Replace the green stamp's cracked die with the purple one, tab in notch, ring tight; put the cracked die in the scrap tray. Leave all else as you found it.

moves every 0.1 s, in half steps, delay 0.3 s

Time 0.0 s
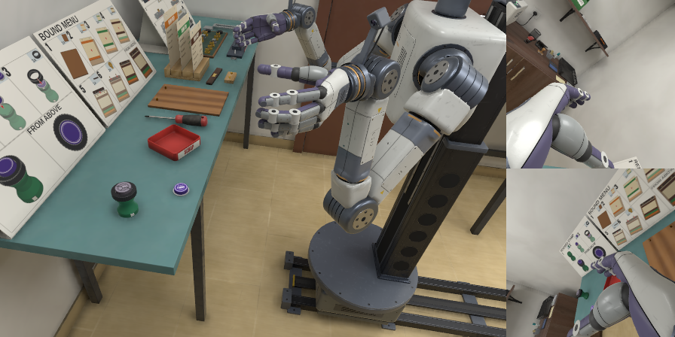C539 R508580503479500402404518521096t515488623i521606624m504606625r487607622l472604602e587641571 L510558370400499500500498600096t515512623i521394624m504394625r487393622l472396602e567642394

hold
R500506500 L500506500
R500520500e502518499 L500520500e503520501
R500536500e500536500 L500536500e500536500
R498546501e500546500 L500546500e497546499
R498542501e497544499 L498542501e496542498
R500532500e496534501 L500530500e493532497
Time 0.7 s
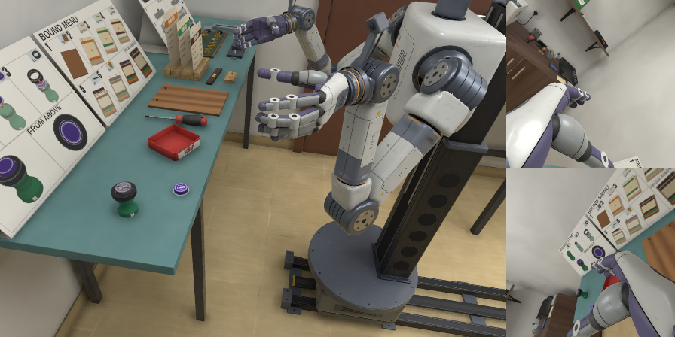C539 R509583503479500402404518521096t515488623i521606624m504606625r487607622l472604602e588643571 L510561370400499500500498600096t515512623i521394624m504394625r487393622l472396602e568644394

hold
hold
L500500500
hold
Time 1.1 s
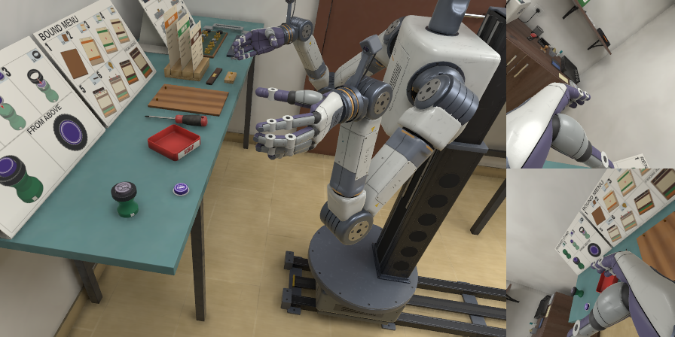C539 R508591503479500402404518521096t515488623i521606624m504606625r487607622l472604602e588652571 L510569370400498500500498600096t515512623i521394624m504394625r487393622l472396602e568652394

hold
hold
B502500505
B508500518
B516500535
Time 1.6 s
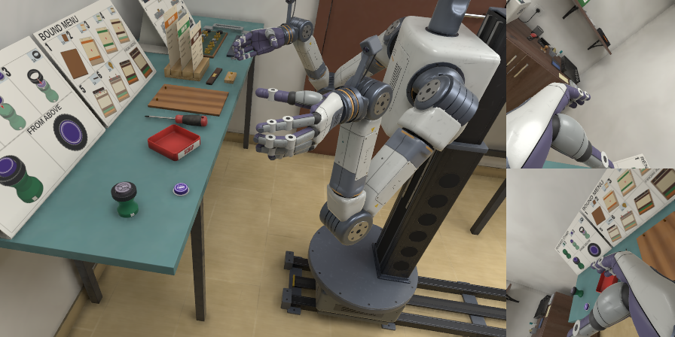C539 R508590503479500402404518521096t515488623i521606624m504606625r487607622l472604602e587652571 L510569370400498500500498600096t515512623i521394624m504394625r487393622l472396602e567652394

B523499551
B528498562
B530498566
B529496566
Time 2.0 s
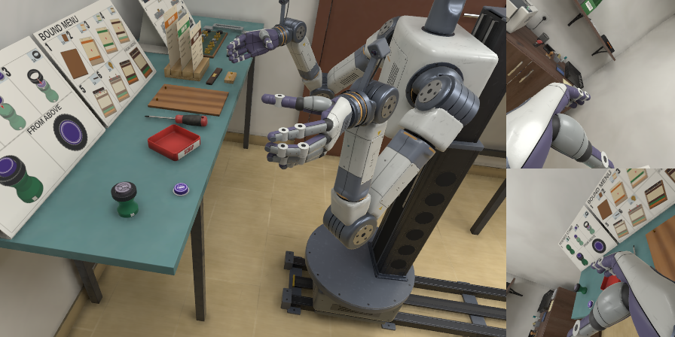C539 R503590494486500401403518514096t515488623i521606624m504606625r487607622l472604602e580652569 L514568362400498493493498600096t515512623i521394624m504394625r487393622l472396602e569652391

B526494560
B521495550
B515496535
B507498518
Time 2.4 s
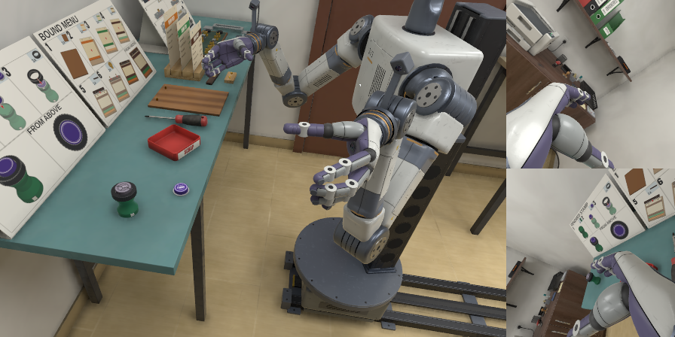C539 R489591470505500400402518495096t515488623i521606624m504606625r487607622l472604602e551652558 L525569342403499474474498597096t515512623i521394624m504394625r487393622l472396602e574652381

hold
hold
hold
hold
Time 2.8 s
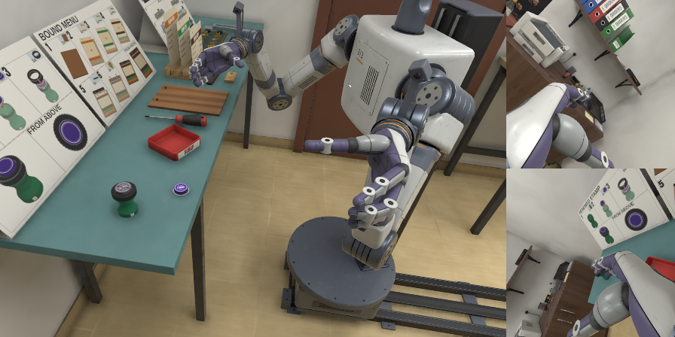C539 R484591459514500401403518486096t515488623i521606624m504606625r487607622l472604602e535652550 L532569334406499465465498594096t515512623i521394624m504394625r487393622l472396602e578652377

hold
hold
hold
hold
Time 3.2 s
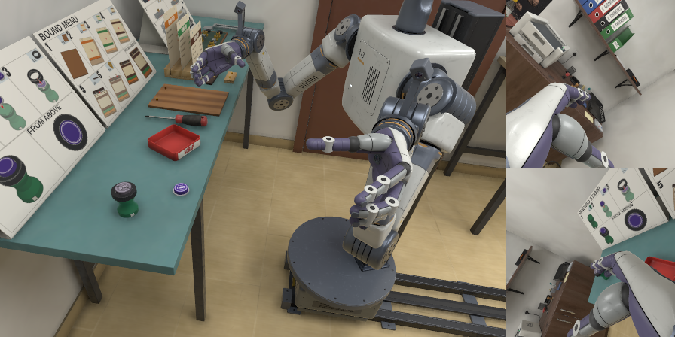C539 R485591459514500401403518486096t515488623i521606624m504606625r487607622l472604602e536652550 L532569335406499465465498594096t515512623i521394624m504394625r487393622l472396602e578652377

Lr500504501
Li501500500m501500500r500524499l501512505
Li502500500m502500500r501558481l505543504
Li502500500r502560455l507563480
Lr502538451l505550456
Lr501511467l503522458
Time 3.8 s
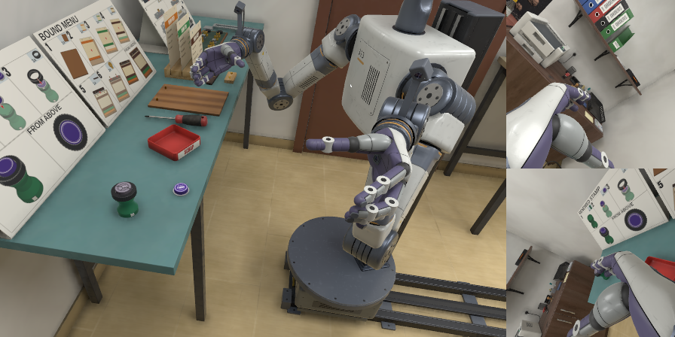C539 R485591459514500401403518486096t515488623i521606624m504606625r487607622l472604602e536652550 L532569335406499465465498594096t515512623i522395624m504394625r487409622l473403606e578652377

hold
Lr501500497
Lr501500498l501500498
Ri499500500m500490500r500497501 Lr501500498l501500498
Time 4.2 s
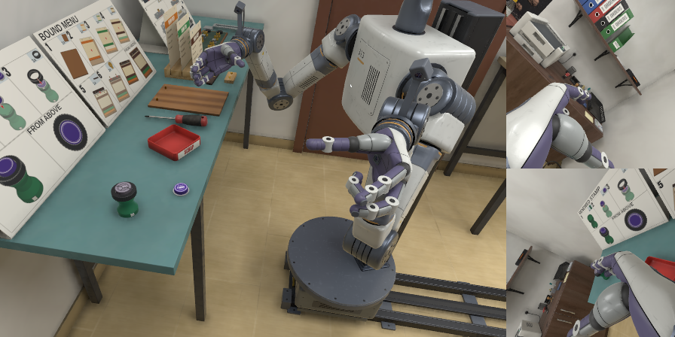C539 R485591459514500401403518486096t515488623i521606624m504606625r487607622l472604602e536652550 L532569335406499465465498594096t515512623i523394624m506394625r489460571l478462566e578652377

Ri497500500m500466493r500476499l501488505 Lr500500498
Ri495500500m501445471r501442481l504457504 Lr500500498l500500498
Ri495500500m502451457r502440455l507437480
Rm502473461r503462450l506450456
Rm501492479l503478457 Lr500499499l500499499
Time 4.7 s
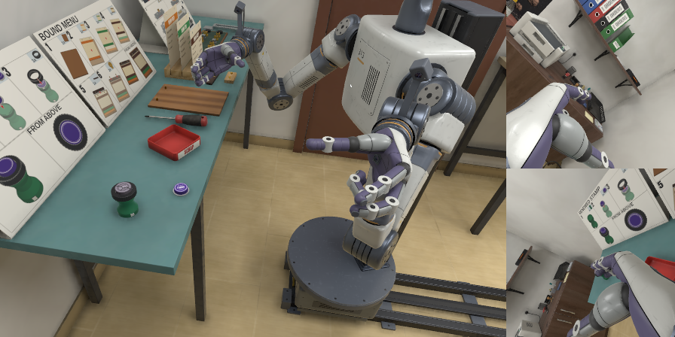C539 R485591459514500401403518486096t515488623i520606624m504593625r487599623l472602604e536652550 L532569335406499465465498594096t515512623i523394624m506394625r490461568l479462562e578652377

Rm501497492r501499489l500498476
Rm500500495r500500498l500501494
Rr500501496l500501497
hold
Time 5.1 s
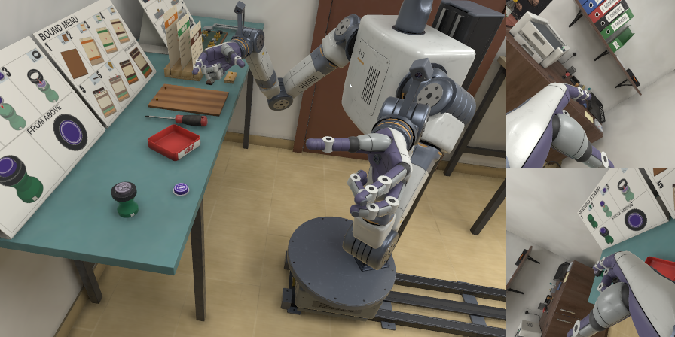C539 R485591459514500401403518486072t515488623i515605624m506544579r490540572l479537568e536652550 L532569335406499465465498594096t515512623i523394624m506394625r490460567l479461560e578652377

Rr500500498
Rr500500499
Rr500500499
hold
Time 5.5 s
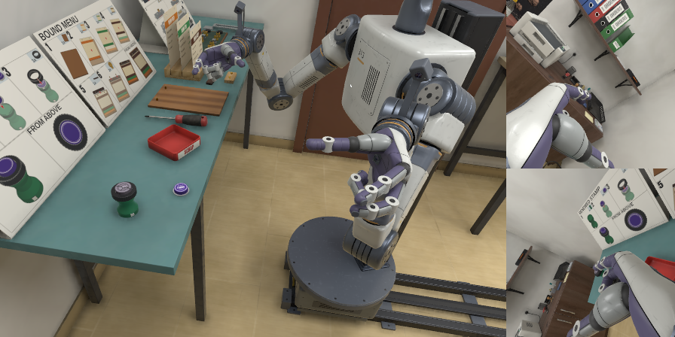C539 R485591459514500401403518486072t515488623i515605624m506544575r490540567l478539561e536652550 L532569335406499465465498594096t515512623i523394624m506394625r490460566l479461560e578652377

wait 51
Re493484529
Re484464562
Re481448578
Re481440578
Re482436570
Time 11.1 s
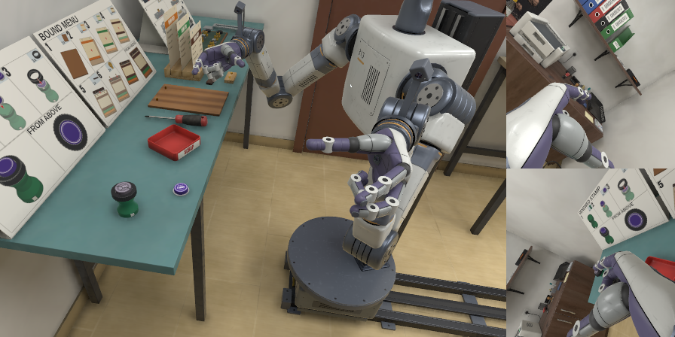C539 R485591459514500401403518486072t515488623i515605624m506544574r490540566l478539560e535651552 L532569335406499465465498594096t515512623i523394624m506394625r490460566l479461560e578652377

Re485436563
Re486434558
R500500500e486434551
Re487434545
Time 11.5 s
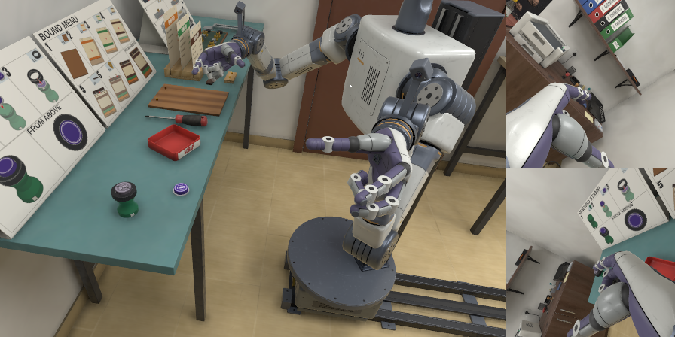C539 R485591459514500401403518486072t515488623i515605624m506544574r490540566l478539560e531639568 L532569335406499465465498594096t515512623i523394624m506394625r490460566l479461560e578652377

Re490434538
Re491438533
Re492440527
Re493444522
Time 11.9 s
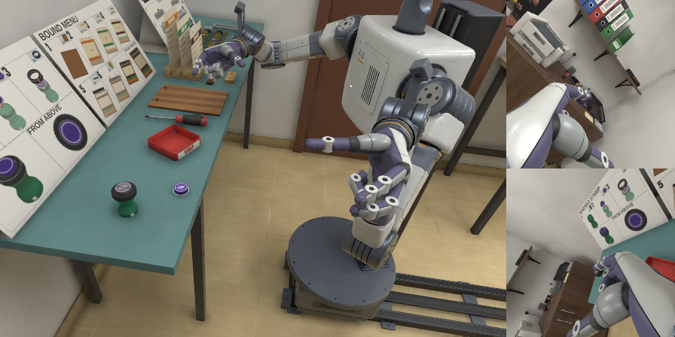C539 R485591459514500401403518486072t515488623i515605624m506544574r490540566l478539560e528626578 L532569335406499465465498594096t515512623i523394624m506394625r490460566l479461560e578652377

R500496490487496485500t500511502i500483502e492468506 L483502504500502493500t500489501i501515501m500512500
R505492472464490454500e490520478 L453510513499508484500
R506490459446484431500t500513501i500485501e490556456 L429516519499510477500t500487501i500513500m500512500
R504490459442480421500t500510500i500491500 L421518522498512472500t500488500i500509500m500512500
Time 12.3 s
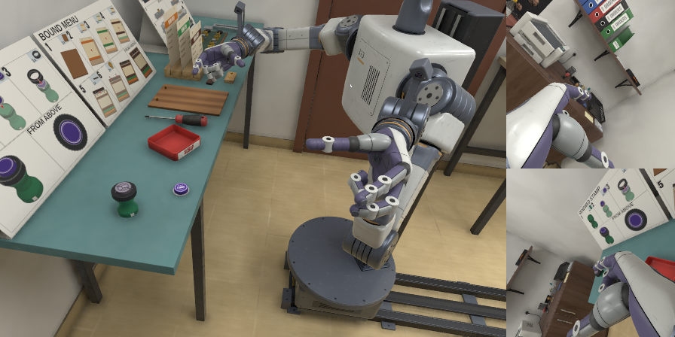C539 R485590459514499401403519486072t515488623i515605624m506544574r490540566l478539560e526614584 L532569335406499465465499594096t515512623i523395624m506394625r490460566l479461560e578652377

R501490463441478420500t500509500i500496500 L423518526498512472500t500493500i500505500m500510500
R504490466442478418500t500508500i500496500 L429518527498510472500t500495500i500504500m500505500
R503492472444476417500t500507500i500492500m500500499r500500499l501500499 L430520528497510471500t500499500i500501500e476476490
R501492473445474419500t500501500i500499500m500499500r499500500 L430520528497510471500t500491500i500504500m500503499r500500499l500500499e476474490
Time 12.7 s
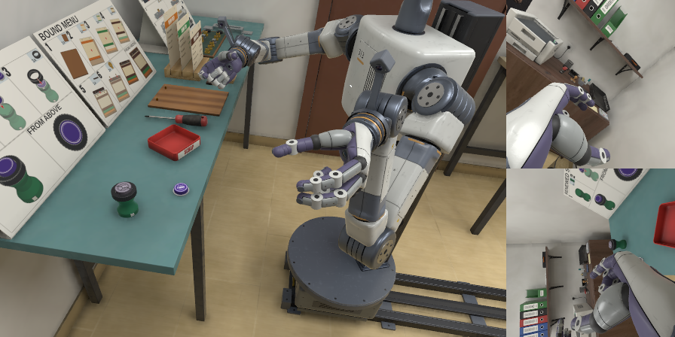C539 R486586452514456411424553462046t515504625i515585626m506544574r490540566l478539560e524621577 L517572339405515472473505596068t515495624i524413625m506411625r490460566l479461560e575649375

R500492476446472421500t500500499i500498500r499500500 L430520528495512472500t500497500i500501500m500502500r499500500l500501500e472474495
R499492477444470422500t500500499i500503500r500500501e504536456 L429518531496512473500t500491500i500505500m500505500r500500499l500500499e466474499
R497490481443470423500e500524461 L430518533497512471500t500502500i500499500m501500501r500500501l500500501
R495490482444470424500t500501500e492510467 L432518532497510471500
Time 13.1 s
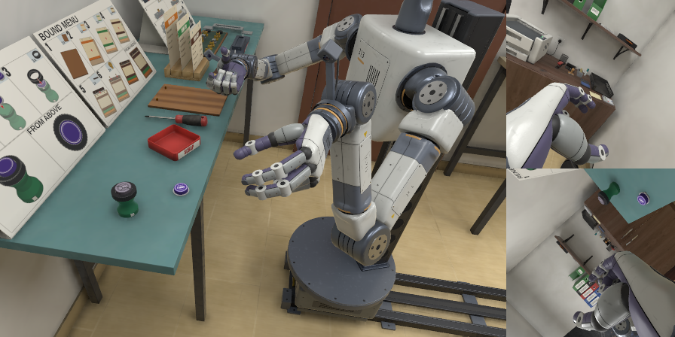C539 R485583446490423437471563428037t515510625i515581626m506543574r490540566l479539559e526635566 L503577345408534478481511598058t515489624i524417625m506416625r490460566l479461559e569644373

R492492481444470424500e492510464 L434518531497510471500m500498500
R489494481445472426500e502522453 L436516531496510473500
R484498480444472424500e508532441 L435516532498510472500
R477502480443472423500e514536432 L435518532499510470500
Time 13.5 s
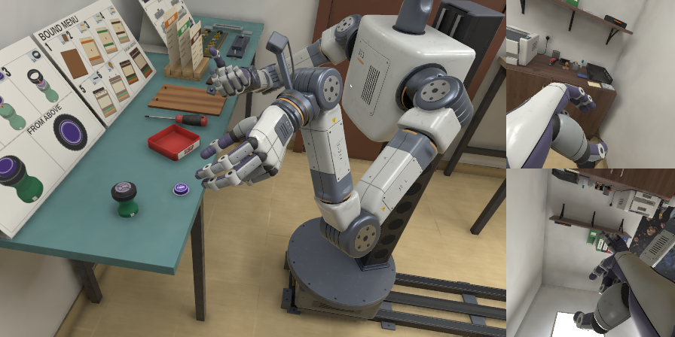C539 R483581444455418464518531407037t515511624i515582626m506543574r490540567l479539559e526641557 L488582352416552484492517598057t515489625i524417625m507417626r490460566l479461560e562638373

R469508475443474420500 L433520533498512468500
R464516471445476416500r500500499 L434520535499512467500
R459526465446480413500 L435522537498510465500
R456536460450482413500 L441522538498510465500
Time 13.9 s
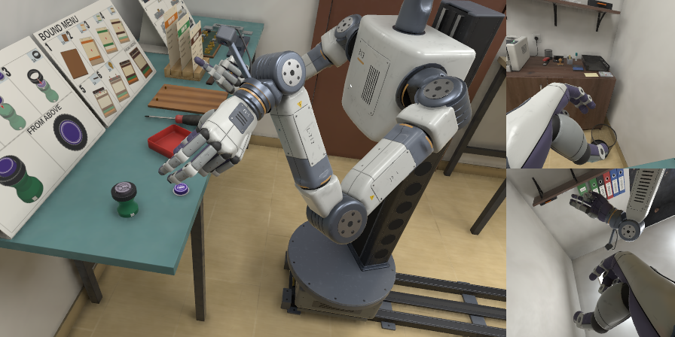C539 R477582440420443480539476411037t515511624i515582626m506543574r490540567l479539559e527646546 L475586358428569489502519598059t515490624i524416625m506416625r490460567l479461560e553631376

R451548453454482411500e503502426 L442528539501510466500
R449554450455484409500e498492429 L445532540501510466500
R445562448459488407500 L447536543501510466500
R444566449460490406500e486476437 L453540544501510466500
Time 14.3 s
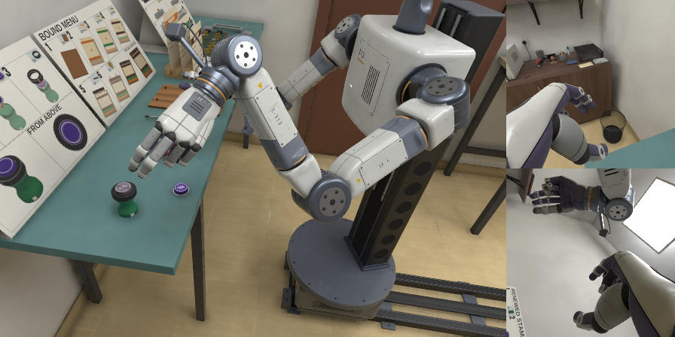C539 R468590432402494479518426435037t515511624i515582626m506543574r490540566l479539559e531651529 L463592366447584493515517597059t515490624i524416625m506416625r490460567l479461560e544622381

R446568452459492407500e466460458 L458544545502508467500
R444564461459498412500e452446479 L463546545501508470500
R444564468459502412500e453442484 L465550545503506472500
R444568471456506407500e457442483 L468554546502506474500
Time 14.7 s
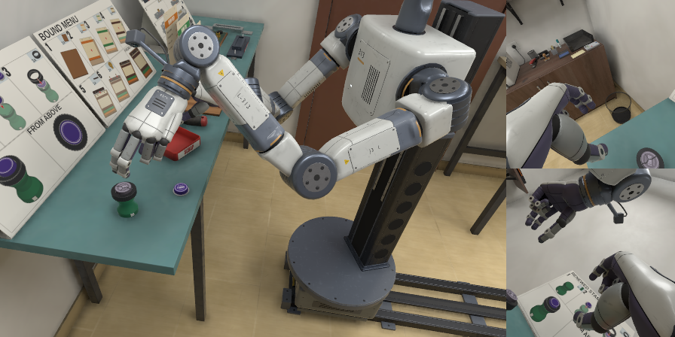C539 R457606421420548464467415459037t515511624i515582626m506543574r490540566l479539559e530649515 L453600375469595497525511596059t515490624i524416625m506416625r490460567l479461560e537613388

R450566473454510408500e463446484 L473552542501506477500
R458562478457514411500e463444491 L477546537501504480500
R471554479461514420500e468448495 L480538531502502484500
R480546482464514430500e477458494 L485528525500502490500
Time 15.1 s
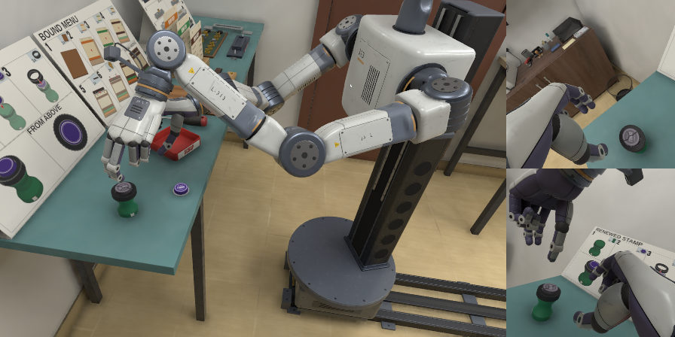C539 R447621413461574446418445484037t515511624i515582626m506543574r490540566l479539559e521638510 L447611384489599499531504595059t515490624i524416625m506416625r490460567l479461560e532607397

R491530487475510449500e485470496 L491518516498500494500
R497514492e492484498 L496506508499500498500
R501502497497502495500 L498500501
R500500500500500500500
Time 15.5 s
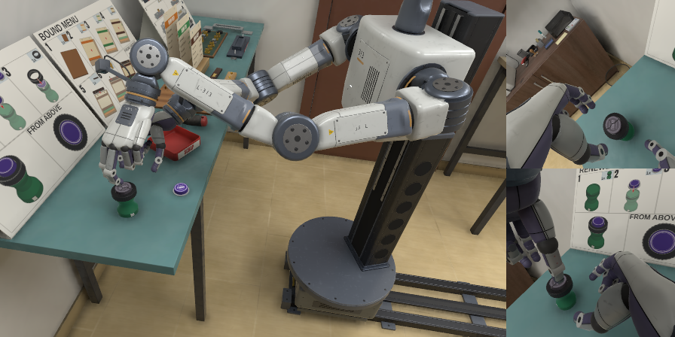C539 R443632408495569428400495502037t515511624i515582626m506543574r490540566l479539559e515627508 L443619390500600500533500594059t515490624i524416625m506416625r490460567l479461560e529602405

hold
R500500500
L499504498
L489518495
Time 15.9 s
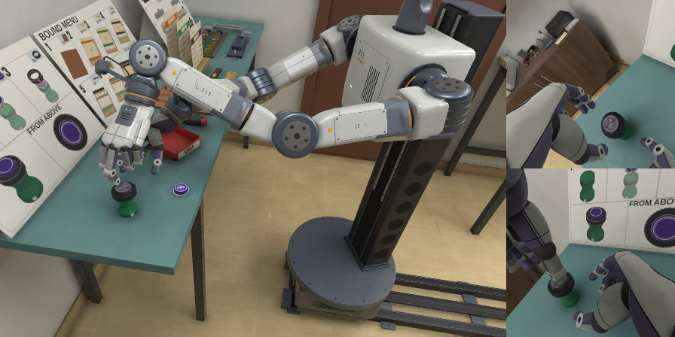C539 R443632407498567426400501503037t515511624i515582626m506543574r490540566l479539559e514625508 L443619391500600500533500595059t515490624i524416625m506416625r490460567l479461560e529601406

L481534494e497488502
R500500500 L481550496502500499500e500494500
L488558496
L496554498
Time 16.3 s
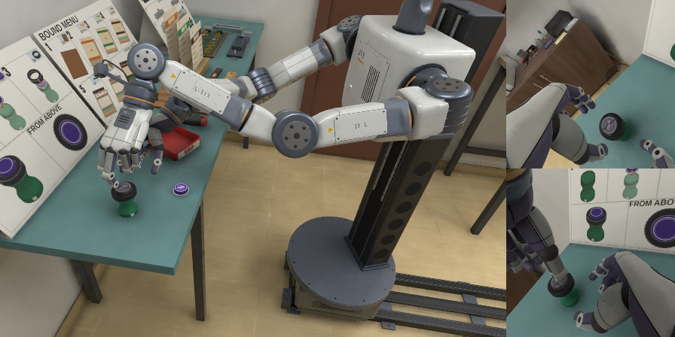C539 R443632407498568426400500503037t515511624i515582626m506543574r490540566l479539559e514625508 L442621390500600500533500595059t515490624i524416625m506416625r490460567l479461560e528601406

L499536498
L500518500
hold
hold
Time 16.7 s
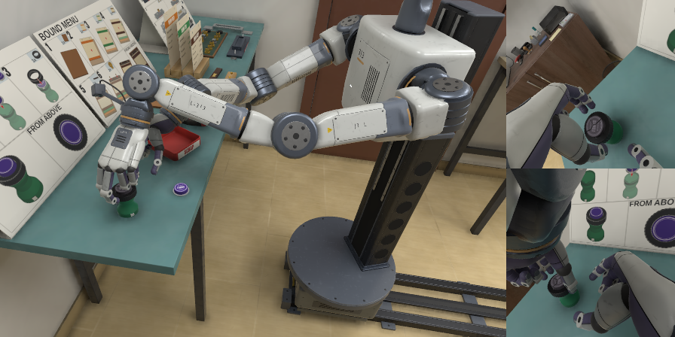C539 R443632407498568426400500503037t515511624i515582626m506543574r490540566l479539559e514625508 L439632390501600500533499595059t515490624i524416625m506416625r490460567l479461560e529602406

L500500500
hold
Lt500495500i500505500m500505500
hold
Lt500495500i500505500m500505500
Lt500496500i500505500m500505500
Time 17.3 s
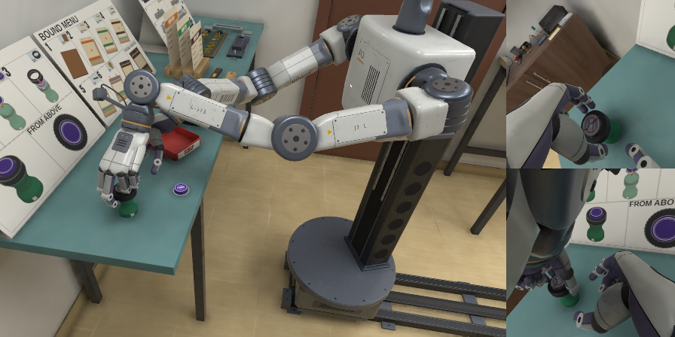C539 R443632407498568426400500503037t515511624i515582626m506543574r490540566l479539559e514625508 L439634390500600500533500595059t515490624i524417625m506416625r490460567l479461560e529604406

Lt500496500i500505500m500505500
Lt500501500i500505500m500505500
Lt500494499i500502499m500502499r500500499l500500499
Lt501486498i499504499m500504498r500500497l501500497
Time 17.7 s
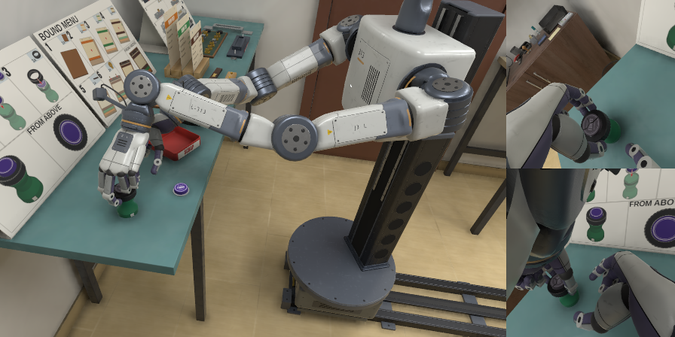C539 R443632407498568426400500503037t515511624i515582626m506543574r490540566l479539559e514625508 L440634390500600500533500595048t515486625i524423626m506423626r490460567l479461560e529604406

Lt501479497i499506499m500506498
Lt501482497i499508499r500500497
Lt501482497i499510499m500509498r500500497l501500497
Lt501483497m500510498r500500497
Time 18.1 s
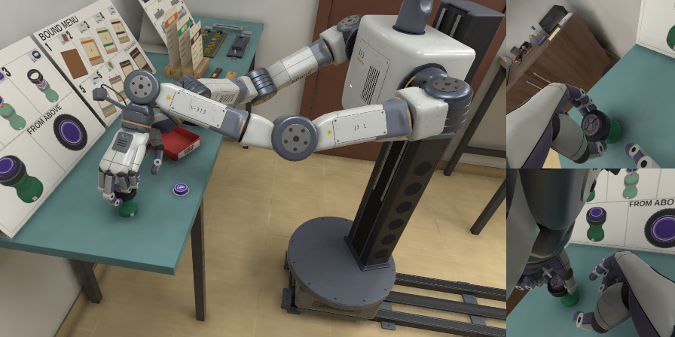C539 R443632407498568426400500503037t515511624i515582626m506543574r490540566l479539559e514625508 L439634390500600500533499595046t515484624i524424625m506424625r490460565l479461558e529604406

L500488500r500500497
L500468500r500500497l500500498
L502448499500512500500
L507436500500532500500r500499497l500500498
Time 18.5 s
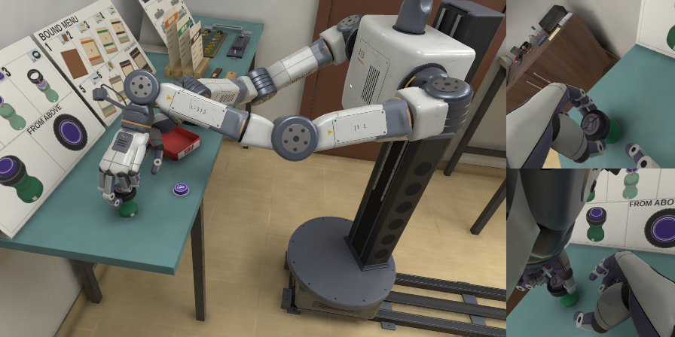C539 R443632407498568426400500503037t515511624i515582626m506543574r490540566l479539559e514625508 L440634390500600500533500595045t515483624i524424626m506424625r490460561l479461555e529604406

L513440498500550500500
L517460496500564500500
L518480495500570500500r499499499l500499499
L518488498500570500500e528536445
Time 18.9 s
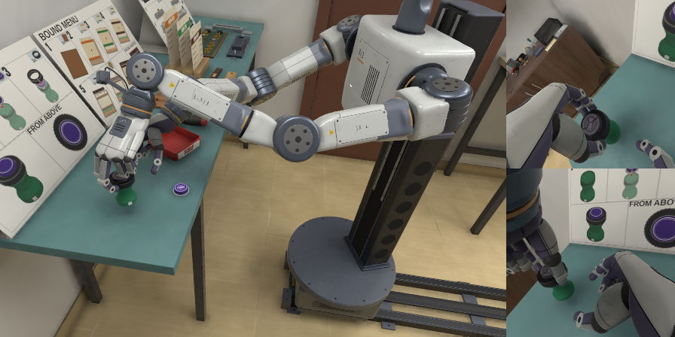C539 R443632407498568426400500503037t515511624i515582626m506543574r490540566l479539559e514625508 L440623390500600500546500589045t515483624i524424626m506424625r491460558l479461553e529603403

L517492500501570502500e526526446
L516494499503570501500r500499499l500499499
L518496498502570499500
L518498498500570500500
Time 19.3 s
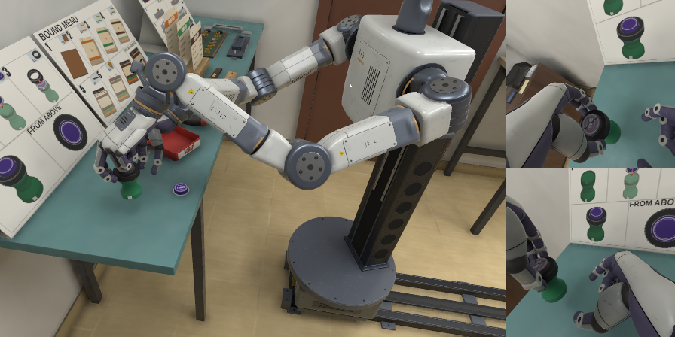C539 R443632407498568426400500503037t515511624i515582626m506543574r490540566l479539559e514625508 L444618389500600500583500556045t515483624i524424626m506424625r490459557l479460552e534611392

L518502498500570500500
L517504496501570502500
L517506496502572499500
L516508499500570500500
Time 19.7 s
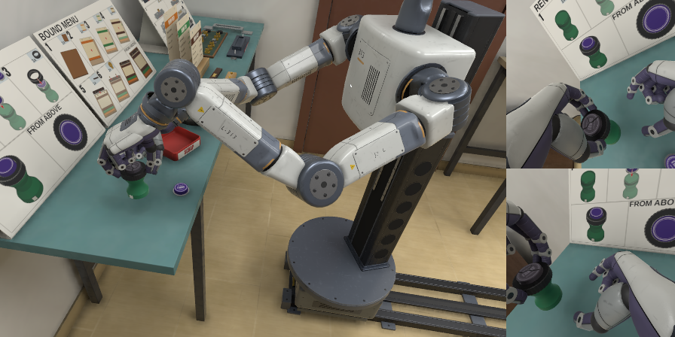C539 R443632407498568426400500503037t515511624i515582626m506543574r490540566l479539559e514625508 L448618389500600500600500509045t515483624i524424626m506424625r490458556l478459551e539614384

L516514499500570500500
L518522498500570500500
L516536499500562500500
L512554499501550502500
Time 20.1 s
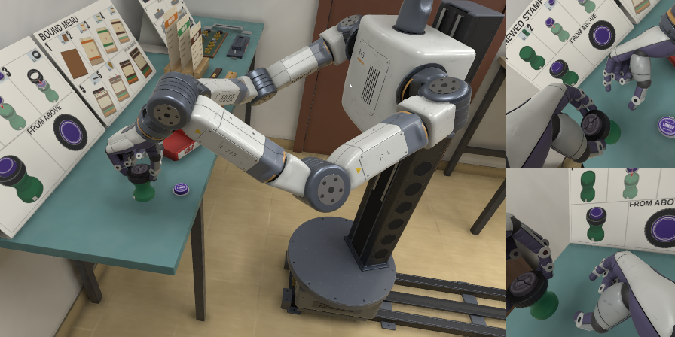C539 R443632407498568426400500503037t515511624i515582626m506543574r490540566l479539559e514625508 L451619388500600500591500459045t515483624i524424626m506424625r490458556l478459551e541613379

L507560500500532500500
L504552499
L502532499500504500500
hold
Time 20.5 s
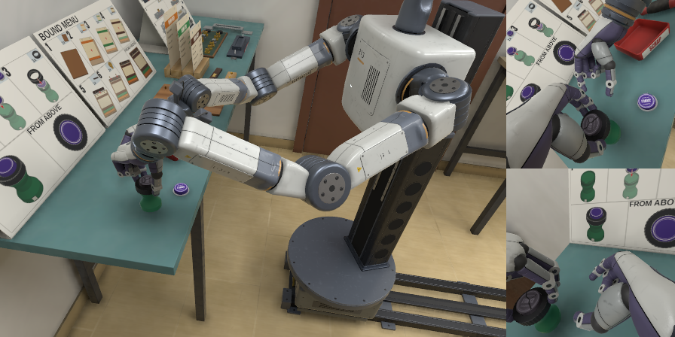C539 R443632407498568426400500503037t515511624i515582626m506543574r490540566l479539559e514625508 L454628388500600500568500427045t515483624i524424626m506424625r490458556l478459551e541612379

L500502500
hold
hold
hold
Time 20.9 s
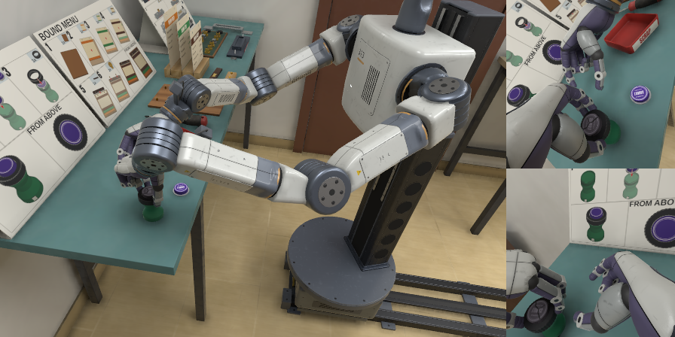C539 R443632407498568426400500503037t515511624i515582626m506543574r490540566l479539559e514625508 L454634388500600500565500424045t515484624i524424626m506424625r490458556l478459551e542614379

R515516494500498500500 Lt501490499i499506499m500506499r500499500
R533532485500496500500 Lt500498500i500501500m500501500r500499500
R542550466500494500500e508516502 Lt500502500i500498500m500498500r500501500
R543556449498492501500e503502493 Lt500503500i500496500m500496500r500501500
R531550443e497484481 Lt500506500i500492500m500492500r500501501l500501501
R518540442e495472467 Lt500506500r500501504l501502503
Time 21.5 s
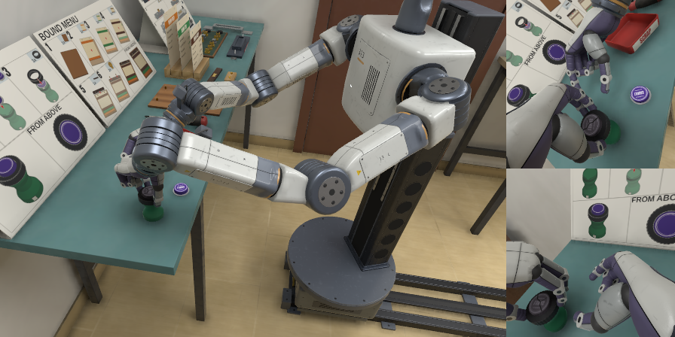C539 R447635406499568426400500501037t515511624i515582626m506543574r490540566l479539559e515628508 L454634388500600500565500424046t515485624i524424626m506424626r490457556l478459551e542614379

R508526451e494468466 L499500503t500503500i500496500m500496500l500501505
R502518464e495472472 Lr500501506l500501504
R500506483
R499502496 L498498501r500500504l501500502
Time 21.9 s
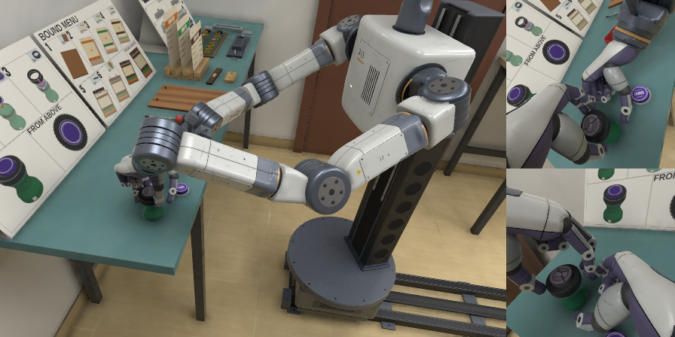C539 R453645395501567426400500498037t515511624i515582626m506543574r490540566l479539559e515626505 L454634388500600500565500424058t515490624i524417626m506417626r490459558l478460552e542614379

Lr500500502
Rt499500500l500500501 Lr500500502l500500502
Ll500500502
Rt499512500i500489500 Lt500488500i500511500m500512500l500500502
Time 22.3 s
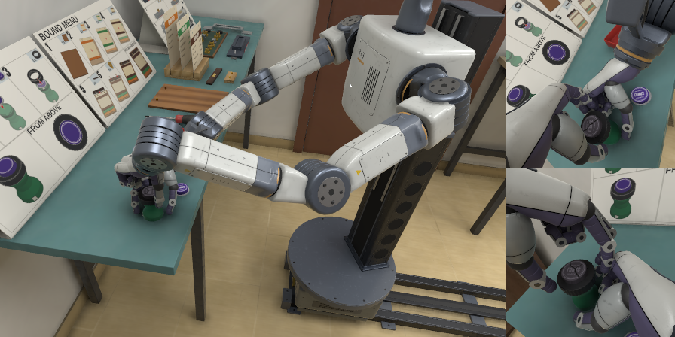C539 R454648390501567426400500498037t516511624i515582626m506543574r490540566l479539559e514622501 L454634389500600500565500424060t515491624i524416626m506416626r490460564l478461556e542614380

Lr500500501
Rt500511500i500488500 Lt500489500i500512500m500513500
Rt499499500i500497499 Lt500495499i499502499m500503498
Rt500512497i501484496m500501498r500500499l500500498 Lt502480496i498508498m500508497r500500498l500500498
Rt501526493i503472491m500500497r500500497 Lt503466490i498514496m500514494r500500497l501500497
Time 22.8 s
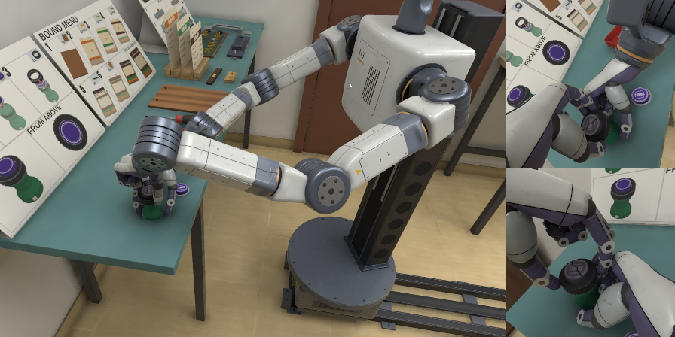C539 R454648390501567426400500498027t516518625i515576626m506543574r490540566l479539560e515622501 L454633389500600500565500424047t515485625i524423626m506423626r490460566l479461559e541614380

Rt502537488i505464487m500500497l501500497 Lt503463489i498517496m500517494
Rm500500497r500500497 Lt503463489i498520496m500520494r500500497l501499497
Rt503537488i506463486m500500497r500500497l501501497 L500502500r500500497
Rt502536488m500500497r500500497 L500504500500498500500l500500498
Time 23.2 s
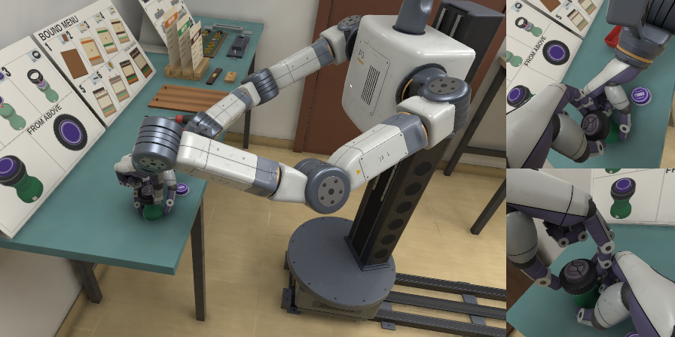C539 R454648390501567426400500498025t516518624i515573625m506544573r490540565l479539559e515622501 L454634389500600500565500424044t515483624i524424625m506424625r490460564l479461558e542614380

Rm500500497r500500497l500500498 L500506500500492500500t502463488r500500497l500500498
Rm500500497r500500497l500500498 L500508500500486500500
L499508498499482498500r500500497l500499498
Rm500500497r500501498l500501498 L499508498499478498500
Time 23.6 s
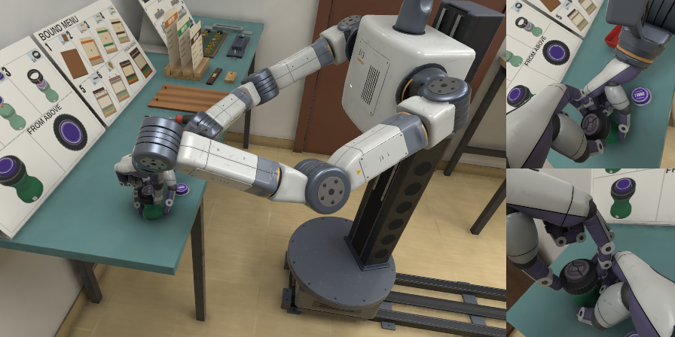C539 R454648390501567426400500498024t515519624i514573625m506543569r490540561l479540555e515622501 L454634389500600500565500424043t515483624i524425625m506424625r491460561l479460555e542615380

R498502501502500499500 L499508498499476498500
L498508497500476500500t508463488r499499499l500499499
Rm500501498r499501499l500501499 L498508497500482500500
hold
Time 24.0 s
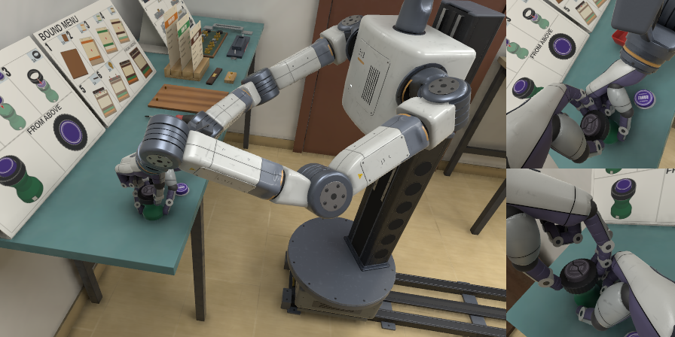C539 R454648390501567426400499498024t515520624i514573625m506543566r490540558l479540553e515622501 L454634389500600500574500433043t512483624i525425625m507424625r491460558l479459552e543618379

Lt510462488r500499499l500500499
Rm500501500r500501499l500500499
hold
L498508497501496497500t511462488r500498499
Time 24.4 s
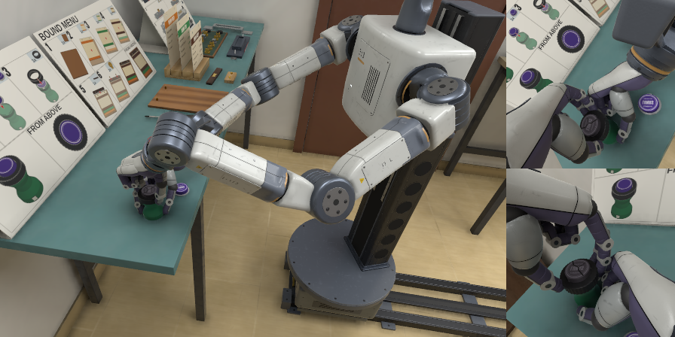C539 R454647390502567426400500497024t514520624i514573625m506544563r490541557l478541552e514622501 L454634389499600500581501441043t511483624i525426625m507424625r490459557l478458552e545620379

L498508497501484497500
L499508496499470498500
L501508497499454498500
L501508497499438498500
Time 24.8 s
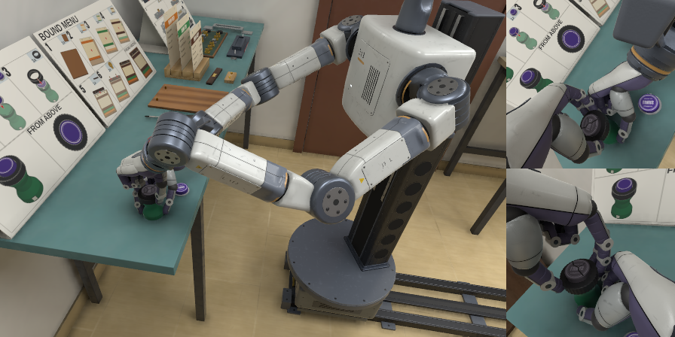C539 R454647390502567426400500497024t514520624i514573625m506545563r490542556l478542551e514622501 L454634389499600501581501441043t512483624i525426625m507424625r490458556l478459551e545620379

L500508500499414498500
L501506502499392498500
L502506503501382497500t502462488m499518494
L501504504501380497500
